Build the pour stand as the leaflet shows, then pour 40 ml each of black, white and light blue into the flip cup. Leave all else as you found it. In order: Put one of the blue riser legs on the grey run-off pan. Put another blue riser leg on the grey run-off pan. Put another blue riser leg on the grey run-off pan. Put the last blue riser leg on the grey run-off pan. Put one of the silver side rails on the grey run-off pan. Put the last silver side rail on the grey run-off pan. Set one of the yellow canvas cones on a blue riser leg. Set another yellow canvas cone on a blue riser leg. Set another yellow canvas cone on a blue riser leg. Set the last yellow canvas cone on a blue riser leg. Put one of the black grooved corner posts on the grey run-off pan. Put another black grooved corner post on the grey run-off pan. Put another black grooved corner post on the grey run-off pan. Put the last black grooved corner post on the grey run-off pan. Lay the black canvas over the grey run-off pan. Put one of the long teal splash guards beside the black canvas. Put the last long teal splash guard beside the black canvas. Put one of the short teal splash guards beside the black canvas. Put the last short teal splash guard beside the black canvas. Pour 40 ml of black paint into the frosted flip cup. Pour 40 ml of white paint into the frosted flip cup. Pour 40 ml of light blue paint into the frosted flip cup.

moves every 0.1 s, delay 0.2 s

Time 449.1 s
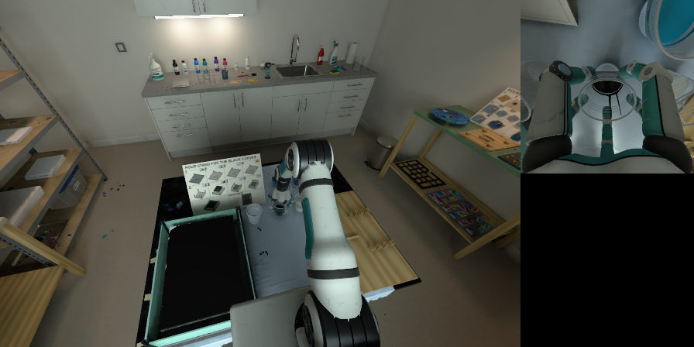C544 R528722417500600500583500444065t500460647i539487647m524533647r476533647l461487647e534582350

hold
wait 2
R500484499
R500469499l507502498
R500457500
R499454499500500501500
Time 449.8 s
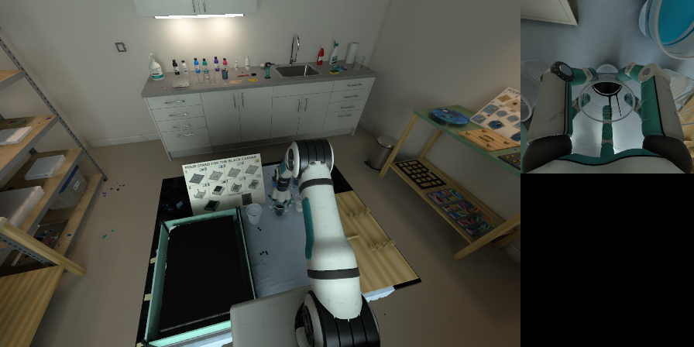C544 R528720416500600500583500444061t500461646i536488646m523531646r477531646l464488646e534581349

R491455498502500504500
R481461496504500507500
R467475494507500511500
R457489493509500515500
R453498492510500516500
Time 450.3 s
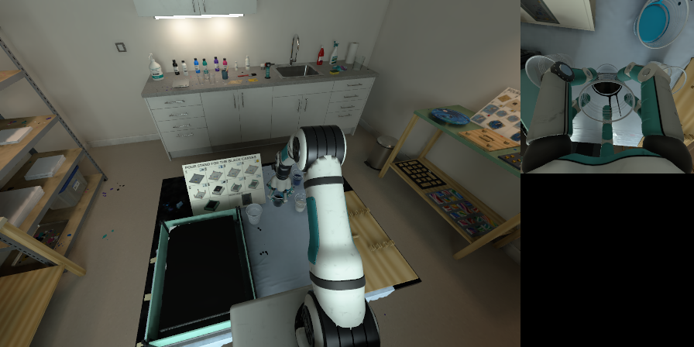C544 R525700416497600503583504444061t500461646i536488646m523531646r477531646l464488646e534566340

R455500492510500516500
R460501493509500514500
R466501494509500512500
R468501495508500512500
R473501495507500512500
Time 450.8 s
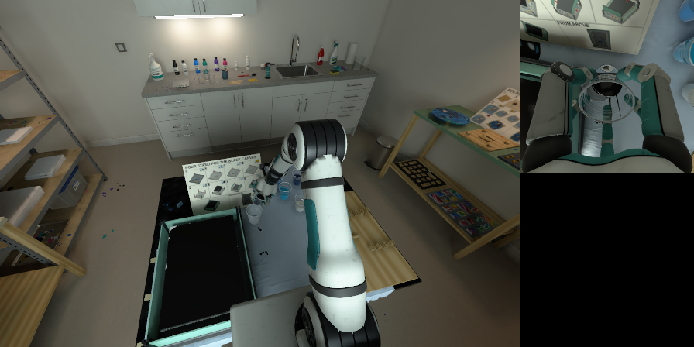C544 R500696413470593520577536448061t500461646i536488646m522531646r477531646l464488646e530560335

R478502495507500512500
R482503495508500512500
R488504496509500513500
R495504497510500515500
R501505498511500516500
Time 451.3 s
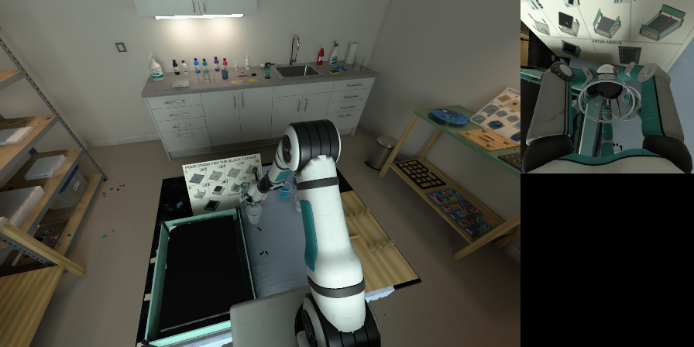C544 R485697411452581532567558454061t500461646i536488646m522531646r477531646l464488646e527561335

R503505499511500515500
R503504499508500512500
R503502499506500508500
R502500498503500504500
R501499498502500502500
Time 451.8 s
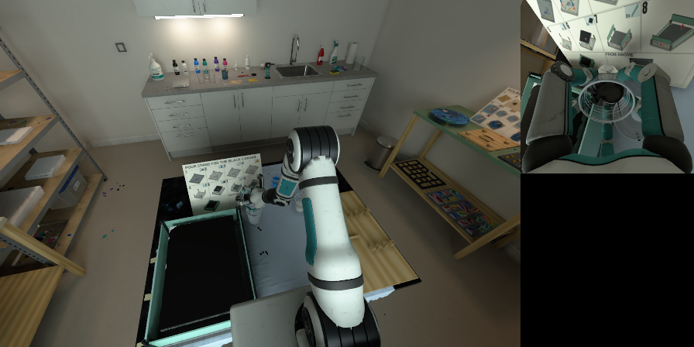C544 R483699411434560544550580466061t500461646i536488646m522531646r477531646l464488646e531568341

R501499499
R501500499500500501500
hold
hold
hold
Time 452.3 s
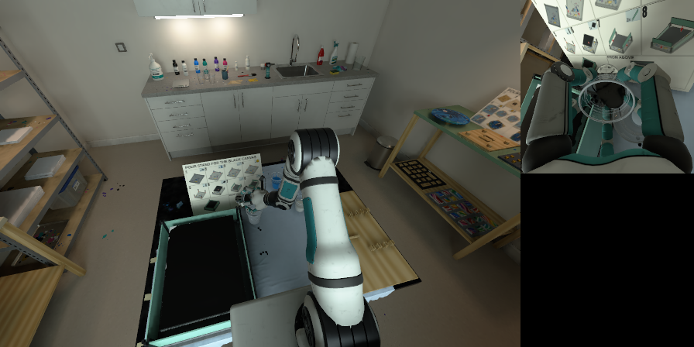C544 R484699411431556546546583469061t500461646i536488646m522531646r477531646l464488646e532570343

hold
hold
hold
hold
hold
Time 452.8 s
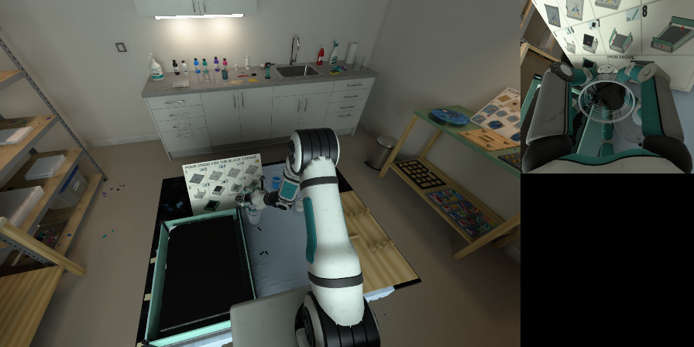C544 R484699410431556546546583469061t500461646i536488646m522531646r477531646l464488646e532570343

hold
hold
hold
hold
hold
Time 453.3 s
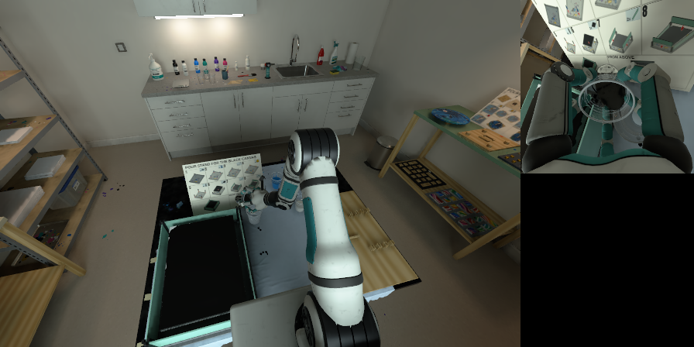C544 R484699410431556546546583469061t500461646i536488646m522531646r477531646l464488646e532570343

hold
hold
hold
Rt500506498m496494498r504493498l507503498
hold
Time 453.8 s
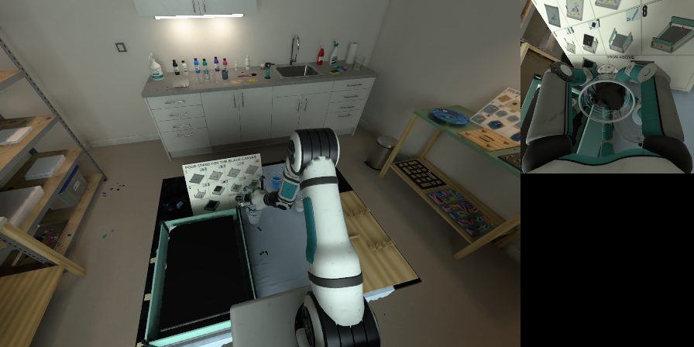C544 R484699410431556546546583469061t500461646i536488646m522531646r477531646l464488646e532570343

hold
hold
R502500500502500502500
R503501500503500504500
R503502499503500505500
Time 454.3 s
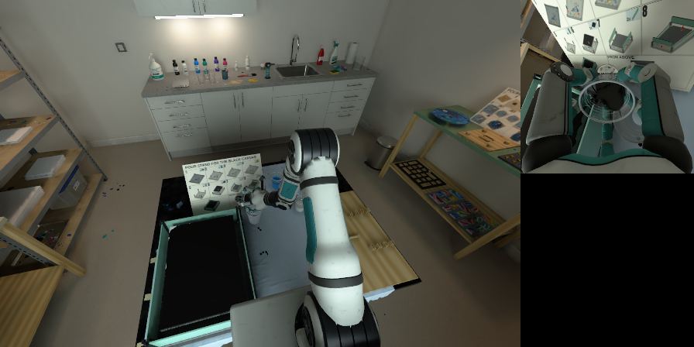C544 R484699410431556546546583469061t500462646i536488646m522531646r477532646l464488646e532570343

R502501499504500505500
R502502498504500505500
R502502498504500505500
R502502498503500506500
R502502499503500506500
